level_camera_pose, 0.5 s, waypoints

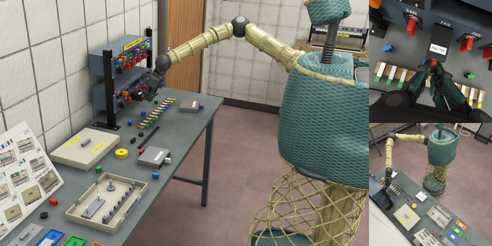R -173 857 1946, -36 92 13, 35 0 94, 11. Base. Camera 1851, 2 46 89, 100 -4 0
R457714737464592513535500594011 B500500500

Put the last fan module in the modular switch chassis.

R454714737464592513535500594000
